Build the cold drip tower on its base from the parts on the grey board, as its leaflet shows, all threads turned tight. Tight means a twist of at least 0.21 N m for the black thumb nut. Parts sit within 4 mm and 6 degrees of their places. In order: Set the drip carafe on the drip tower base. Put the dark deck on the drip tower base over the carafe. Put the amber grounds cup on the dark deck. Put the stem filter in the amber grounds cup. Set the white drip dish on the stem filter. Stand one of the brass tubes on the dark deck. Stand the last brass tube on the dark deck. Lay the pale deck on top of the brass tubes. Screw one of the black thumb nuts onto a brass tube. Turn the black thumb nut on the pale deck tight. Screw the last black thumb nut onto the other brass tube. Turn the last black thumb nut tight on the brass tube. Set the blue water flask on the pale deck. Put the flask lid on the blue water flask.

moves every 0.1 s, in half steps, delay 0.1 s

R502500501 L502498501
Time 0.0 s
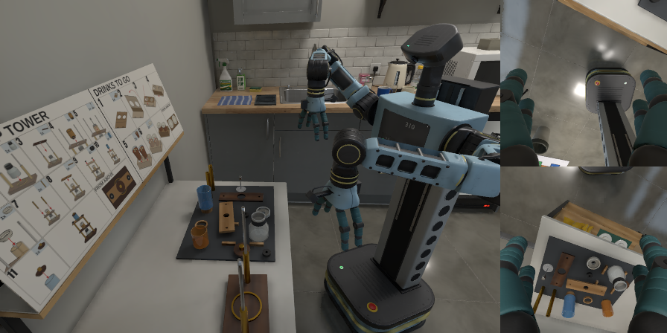C529 R556593485500600500531500405112t519434631i519566631m481566631r481434631e581541557 L550613376500600500469500595112t519566631i519434631m481434631r481566631e624570359

R502496501 L502496501
R502486501e498486499 L502486501e496488501
R502470501e498472499 L502472501e498472500
R502456501e498456499 L502456501e498456500
R502442501e499448496 L502442501e497446503
R502434500e501444496 L502432501e497442503
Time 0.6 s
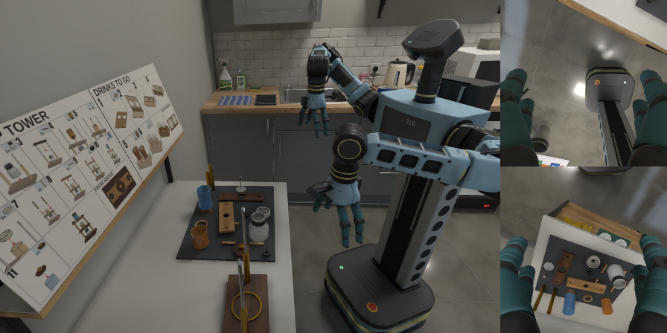C529 R556589485500600500531500405112t519434631i519566631m481566631r481434631e581537558 L550609377500600500469500595112t519566631i519434631m481434631r481566631e624566359

R502436500e501444496 L502436501e497444503
R502442501e499446496 L502442500e497448503
R502448501e498448499 L502446500e497448503
R502448501e498448499 L502446500e496448501
R502448501e498448499 L502446501e498448500
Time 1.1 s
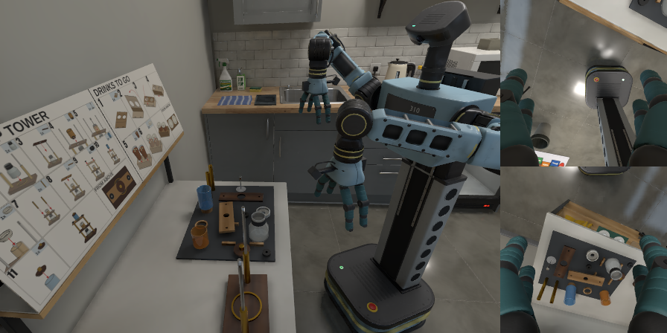C529 R556576485500600500531500405112t519434631i519566631m481566631r481434631e581525557 L550596376500600500469500595112t519566631i519434631m481434631r481566631e623554359

R502446501e498446499 L502446501e497448503
R502444501e498446499 L502444501e497446503
R502446501e498446499 L502446501e497446503
R502446501e498446499 L502446501e498446500
R502448501e498446499 L502448501e498446500
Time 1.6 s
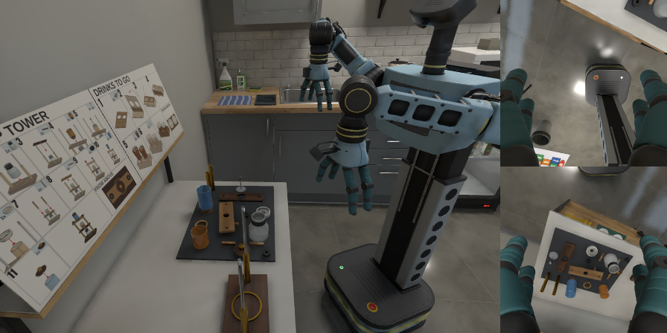C529 R556565485500600500531500405112t519434631i519566631m481566631r481434631e581514557 L550585376500600500469500595112t519566631i519434631m481434631r481566631e623542359

R502452501e498446499 L502452501e498448500
R502464501e498456499 L502464501e498458500
hold
hold
hold
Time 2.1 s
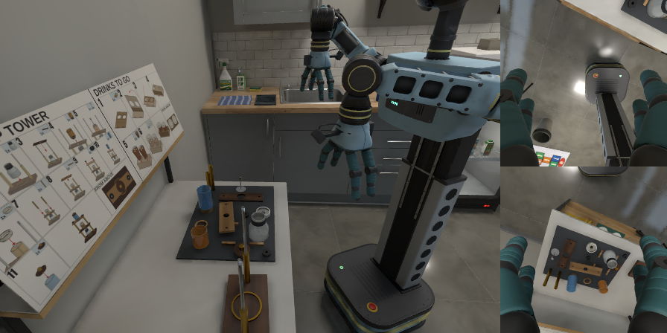C529 R556556485500600500531500405112t519434631i519566631m481566631r481434631e581504558 L550576377500600500469500595112t519566631i519434631m481434631r481566631e624533359

L502496501
L502496501
hold
hold
B501500498
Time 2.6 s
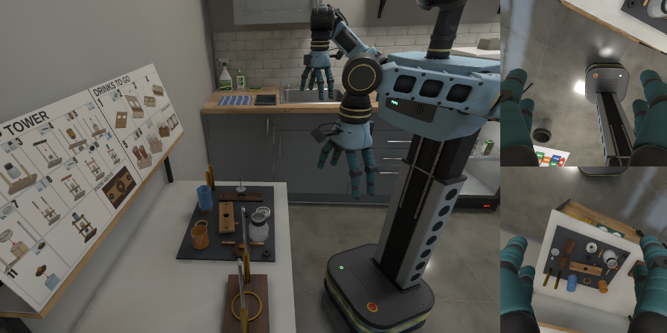C529 R556556485500600500531500405112t519434631i519566631m481566631r481434631e581504558 L550576377500600500469500595112t519566631i519434631m481434631r481566631e624532359

B503500492
B507500481
B512499470
B516498461
R497500503 B519498452
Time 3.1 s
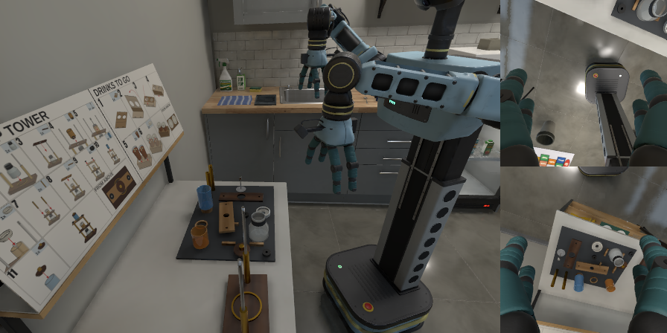C529 R554556491500600500525500403112t519434631i519566631m481566631r481434631e582504561 L540575383500600500475500597112t519566631i519434631m481434631r481566631e614532360

B522498444
B526497436
B528497430
B529497426
B530496423
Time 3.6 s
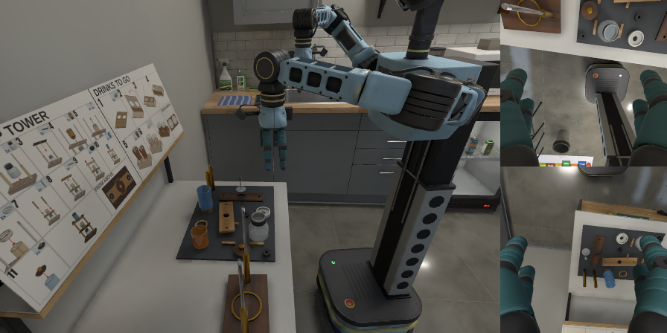C529 R546556512500600500502500400112t519434631i519566631m481566631r481434631e590504573 L508576411500600500498500600112t519566631i519434631m481434631r481566631e578532371

B532496420
B532496420
B531496421
B530496423
B529497427
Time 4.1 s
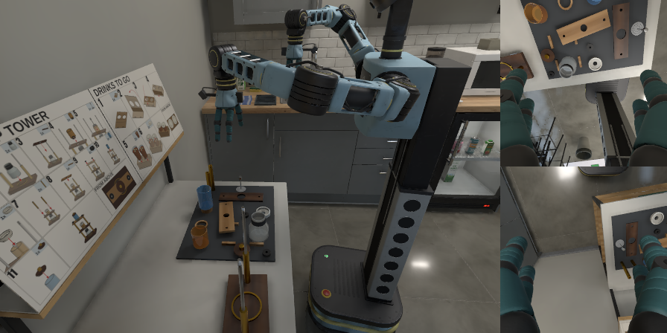C529 R545556542500600500472500404112t519434631i519566631m481566631r481434631e605504587 L478576456500600500528500596112t519566631i519434631m481434631r481566631e534532397

B527497433
B524498439
B521498446
B518498455
B514499465
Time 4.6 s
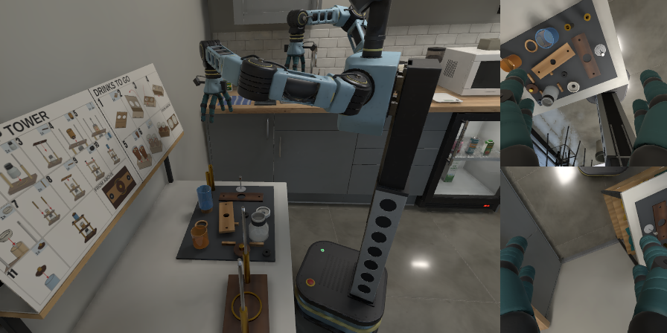C529 R550556565500600500451500413112t519434631i519566631m481566631r481434631e620504595 L466576497500600500549500587112t519566631i519434631m481434631r481566631e504532427

B510499474
B506499484
hold
hold
hold
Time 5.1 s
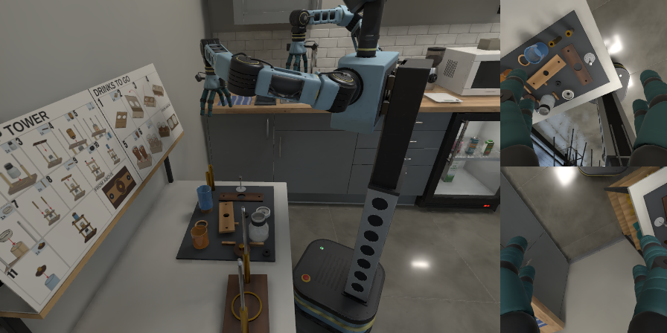C529 R553556571500600500445500416112t519434631i519566631m481566631r481434631e625504597 L464576509500600500555500583112t519566631i519434631m481434631r481566631e496532440

hold
hold
hold
hold
hold
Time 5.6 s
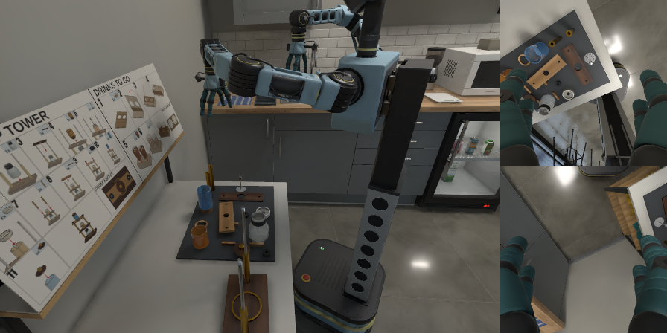C529 R553556571500600500445500416112t519434631i519566631m481566631r481434631e625504597 L464576509500600500555500583112t519566631i519434631m481434631r481566631e496532440

hold
L512514481t500492500i500508500m500508500r500492500
L520530462t500488500i500512500m500512500r500488500
L530550437500498500500t500488500i500512500m500512500r500488500
L538562419500496500500t500489500i500511500m500511500r500489500
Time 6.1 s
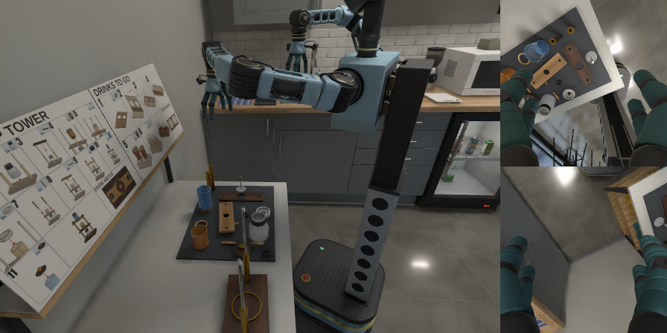C529 R553556571500600500445500416112t519434631i519566631m481566631r481434631e625504597 L466579505500600500555500584099t519557631i519442631m481442631r481558631e496533436

L544570409500494500500t500489500i500511500m500511500r500489500
L547572406500494498500t500489500i500511500m500511500r500489500
L547574406500494498500t500489500i500511500m500511500r500489500
L547576406500494498500t500489500i500511500m500511500r500489500
L547576404500494498500t500496500i500510500m500510500r500490500
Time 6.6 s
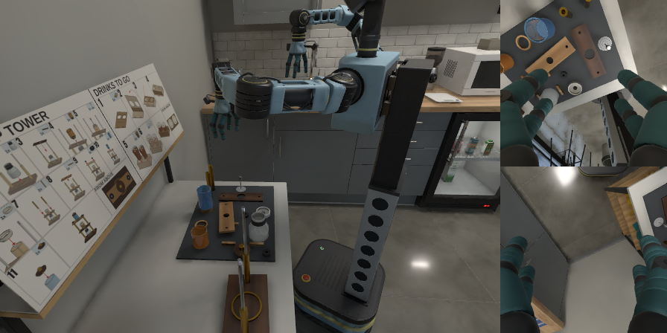C529 R553556571500600500445500416112t519434631i519566631m481566631r481434631e625504597 L475594486499600500552500586068t519541631i519457631m481457631r481543631e501541416

L547576404500492498500t500495500i500504500m500504500r500496500
L547576404500492498500t500499500
L547574406498492499500t500491498i500511498m500511498r500489498
L547574406498492500500t500499500i500501500m500501500r500499500
L547574406500492500500t500491499i500514498m500514498r500486498
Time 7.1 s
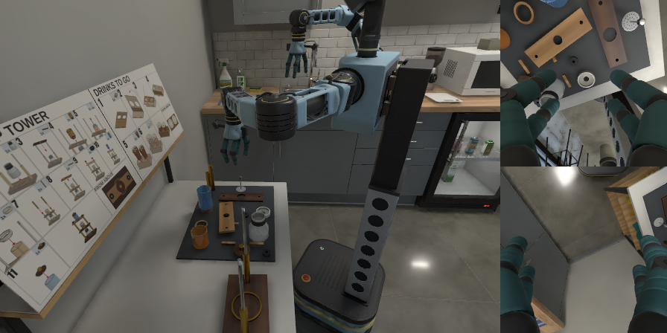C529 R553556571500600500445500416112t519434631i519566631m481566631r481434631e625504597 L484611466500600500547500588049t519533631i519467631m481467631r481533631e514548397

L547574406500494500500t500503500i500497500m500497500r500503500
L547574406500494498500t500503500i500497500m500497500r500503500e586512446
L547574406500494498500
L546574409500494500500
L546574411498494500500
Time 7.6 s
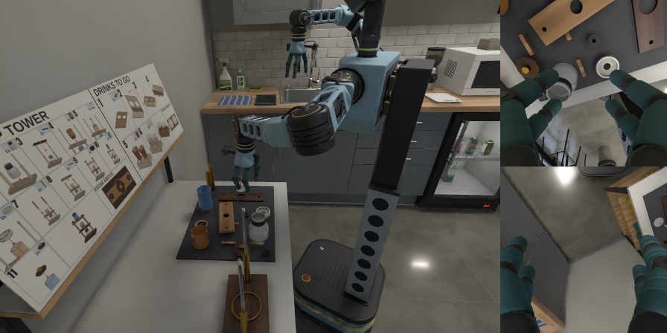C529 R553556571500600500445500416112t519434631i519566631m481566631r481434631e625504597 L494627446500600501542499591052t519534631i519466631m481466631r481534631e531551384

L543568413
L538556427498496500500
L528542446
L517524467
L509510485500500500500
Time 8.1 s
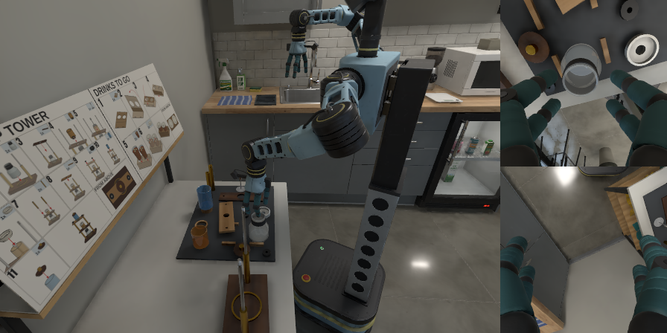C529 R553556571500600500445500416112t519434631i519566631m481566631r481434631e625504597 L501640430500600500540500592053t519535631i519466631m481466631r481534631e545549379

hold
hold
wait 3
L504498499
Le506504499
hold
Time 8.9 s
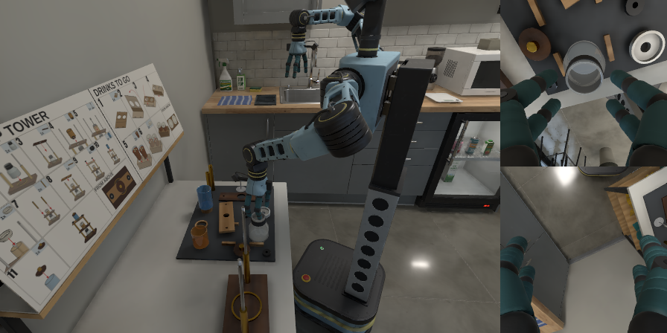C529 R553556571500600500445500416112t519434631i519566631m481566631r481434631e625504597 L502641429500600500540500592053t519535631i519466631m481466631r481534631e546549379

hold
hold
hold
L502516501
L502534501
L502546501
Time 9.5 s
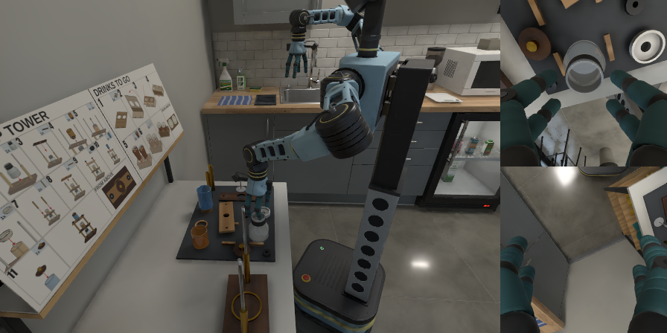C529 R553556571500600500445500416112t519434631i519566631m481566631r481434631e625504597 L502641429500600500540500592053t519535631i519466631m481466631r481534631e546549379

L502548501
L502540500
L504530499
Le481496507
L502506501
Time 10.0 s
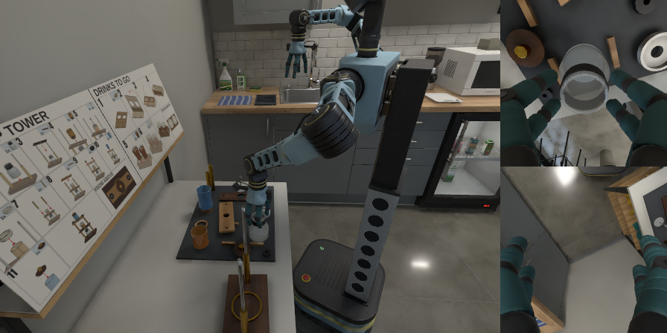C529 R553556571500600500445500416112t519434631i519566631m481566631r481434631e625504597 L502651429500600500540500592053t519535631i519466631m481466631r481534631e540550381

hold
hold
L502498500
hold
Lt500488500i500512500m500512500r500488500
Lt500497500i500504500m500504500r500496500
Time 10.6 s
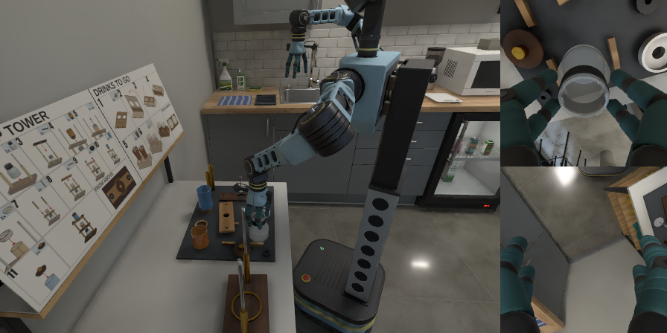C529 R553556571500600500445500416112t519434631i519566631m481566631r481434631e625504597 L502652429500600500540500592053t519535631i519466631m481466631r481534631e538549381

Lt500494499i500510499m500510499r500490499
Lt500495500i500505500m500505500r500495500
Lt500495500
Lt500501500i500500501m500500501r500500501
Lt500499500i500506499m500505499r500495499
Lt500495498i500511497m500510497r500490497
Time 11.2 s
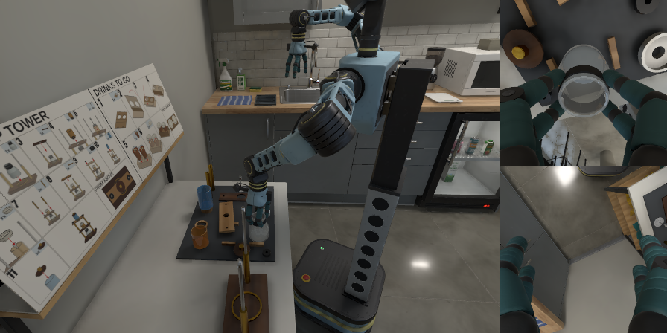C529 R553556571500600500445500416112t519434631i519566631m481566631r481434631e625504597 L502652429500600500540500592037t519527631i519473631m481475631r481525631e538549381

Lt500493499i500512497m500511497r500489497
Lt500495499i500508498m500507498r500492498
L502490500
L502474500
L498450490
L488428476
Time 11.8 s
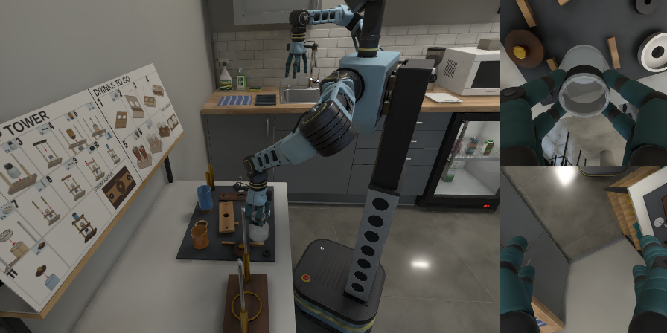C529 R553556571500600500445500416112t519434631i519566631m481566631r481434631e625504597 L502650429500600500540500592035t519526631i519475631m481477631r481524631e540549381

L474422451e558490486
L457432424t500494499i500510498m500508498r500490498e553494489
L441452403500498500500t500493498i500511497m500509497r500489497e537500493
L434470389500496500500i500512496m500510497e516502498
L431482385500484500500e502504500
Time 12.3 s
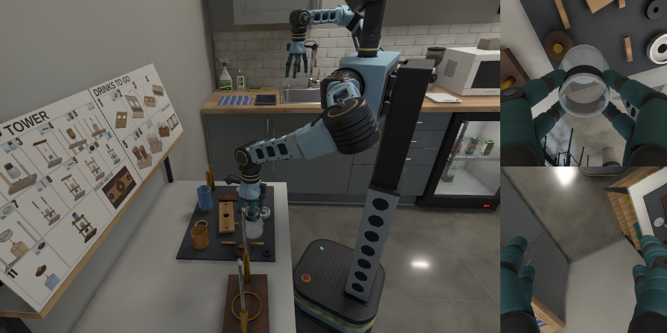C529 R553556571500600500445500416112t519434631i519566631m481566631r481434631e625504597 L495636417500600500540500592034t519526631i519475631m481477630r481524631e551547378

L430486383498464500500r500489497e490508500
L430488383498444500500i500512497e480510503
L430488383498428500500e469510508
L436490380498416500500e461508509
L444494380497410503500e459508510
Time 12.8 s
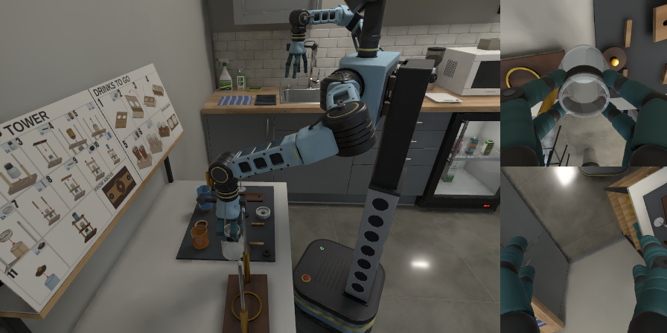C529 R553556571500600500445500416112t519434631i519566631m481566631r481434631e625504597 L480634392501600501512499599034t519526630i519476631m481477630r481524631e548548378

L471504380497408503500e477508508
L509518385497410503500e498508500
L552532399496414501500e525504494
L585540418496424501500e551502488
L593540440498442500500
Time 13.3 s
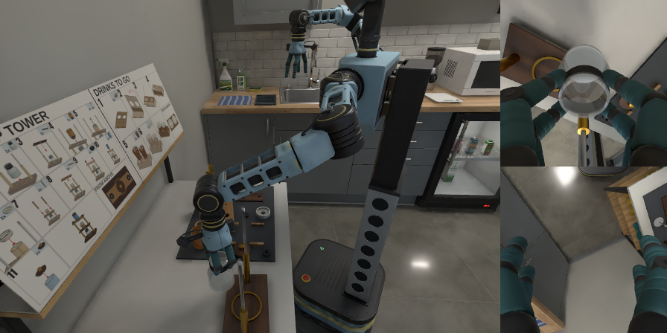C529 R553556571500600500445500416112t519434631i519566631m481566631r481434631e625504597 L476636368501600501449499586034t519526630i519476631m481477630r481524631e545550379

L583534459498464500500
L558522476500482500500
L533512490500492500500
L514502497
hold
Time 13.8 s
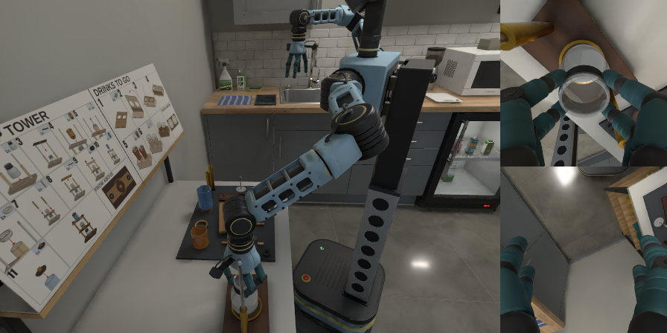C529 R553556571500600500445500416112t519434631i519566631m481566631r481434631e625504597 L491643359500600500428500569034t519526630i519476631m481477630r481524631e554550377

hold
hold
L502500501
L502504501
L504508501
L504510499
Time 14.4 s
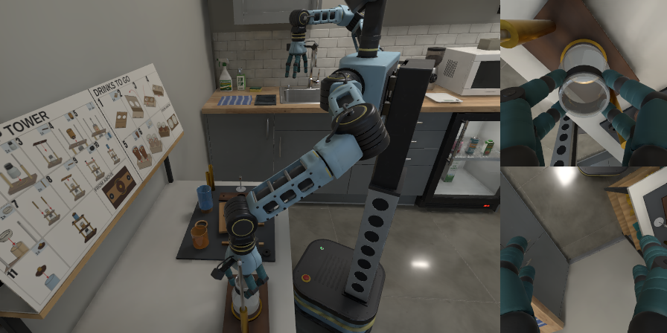C529 R553556571500600500445500416112t519434631i519566631m481566631r481434631e625504597 L491643359500600500427500569034t519526630i519476631m481477630r481524631e555550377

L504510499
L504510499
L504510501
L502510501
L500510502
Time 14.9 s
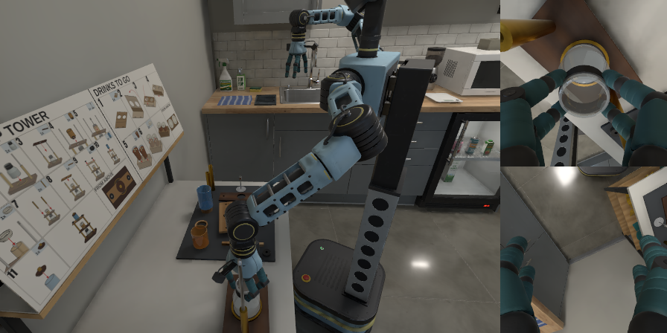C529 R553556571500600500445500416112t519434631i519566631m481566631r481434631e625504597 L491646359500600500427500569034t519526630i519476631m481477630r481524631e554550377

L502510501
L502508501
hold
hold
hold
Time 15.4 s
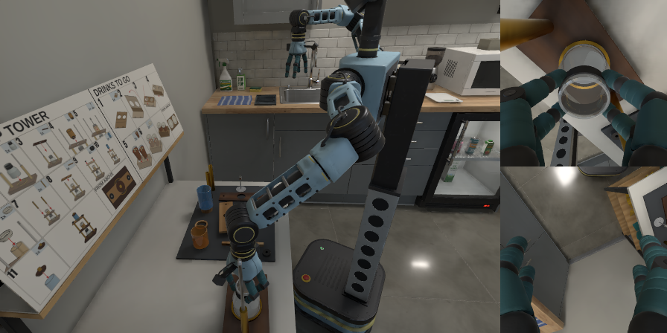C529 R553556571500600500445500416112t519434631i519566631m481566631r481434631e625504597 L491648359500600500427500569033t519525630i519476631m481478630r481523631e552551378

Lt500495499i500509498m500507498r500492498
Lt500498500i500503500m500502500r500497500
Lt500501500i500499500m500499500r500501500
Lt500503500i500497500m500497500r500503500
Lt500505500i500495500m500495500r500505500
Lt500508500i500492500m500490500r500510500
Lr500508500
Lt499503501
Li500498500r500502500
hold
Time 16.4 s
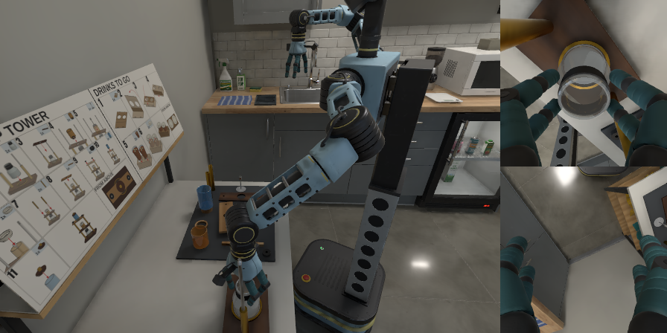C529 R553556571500600500445500416112t519434631i519566631m481566631r481434631e625504597 L491648359500600500427500569051t519534631i519467631m481467631r481533631e552551378

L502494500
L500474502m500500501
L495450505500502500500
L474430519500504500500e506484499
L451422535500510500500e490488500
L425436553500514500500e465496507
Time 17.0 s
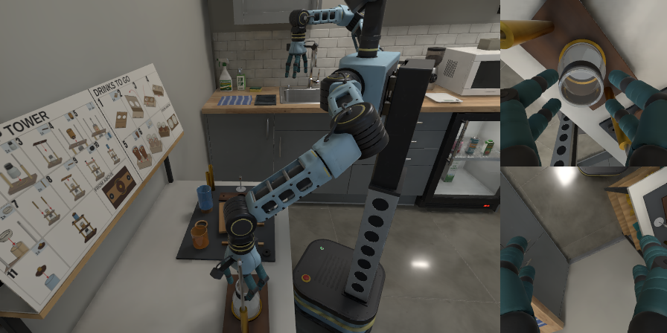C529 R553556571500600500445500416112t519434631i519566631m481566631r481434631e625504597 L490642360500600500428500569050t518533631i519467631m481466631r481534631e554549377

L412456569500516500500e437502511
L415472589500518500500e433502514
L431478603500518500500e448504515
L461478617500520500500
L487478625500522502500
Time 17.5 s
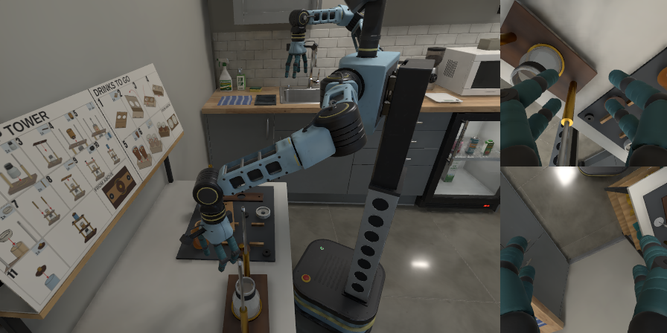C529 R552556571500600500445500416112t519434631i519566631m481566631r481434631e625504597 L473632375501600500436500577050t518533631i519467631m481466631r481534631e544549379

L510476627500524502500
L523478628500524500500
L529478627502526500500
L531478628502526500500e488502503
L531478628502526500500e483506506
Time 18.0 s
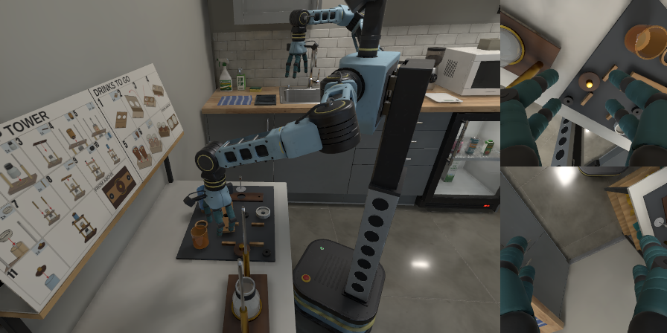C529 R553556571500600500445500416112t519434631i519566631m481566631r481434631e625504597 L473628401500600499450501587050t518533631i519467631m481466631r481534631e542547380

L531478628502526500500
L533478628502528500500
L533478628502528500500
L531480628502526500500
L531486628502526500500
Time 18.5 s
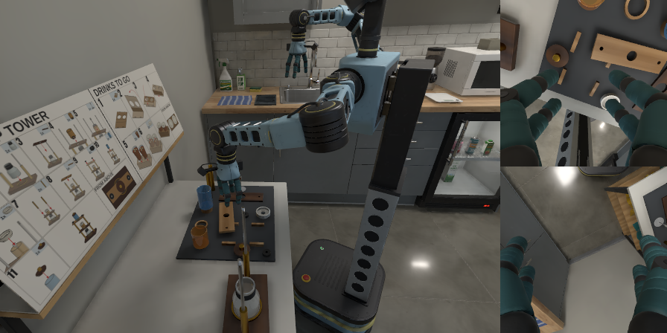C529 R553556571500600500445500416112t519434631i519566631m481566631r481434631e625504597 L479623429499600499469500595050t518533631i519467631m481466631r481534631e536548382

L531500626501526498500
L530518624502526500500
L528542617500524500500
L526562607500524500500
L522580598502522500500e423524574
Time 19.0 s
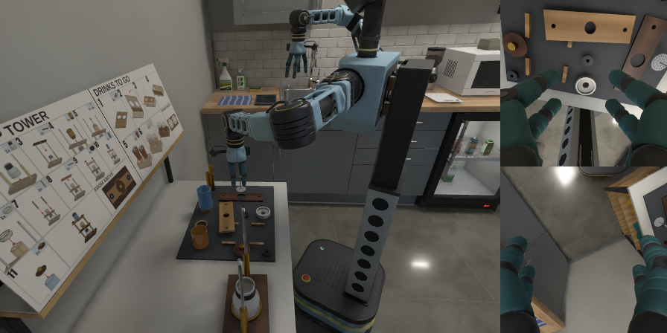C529 R553556571500600500445500416112t519434631i519566631m481566631r481434631e625504596 L485625456500600499487501599050t518533631i519467631m481466631r481534631e521550391

L519592588502520500500e431526579
L518598582502518501500
L517600578502518501500
L517600576502516501500
L516594572502514501500
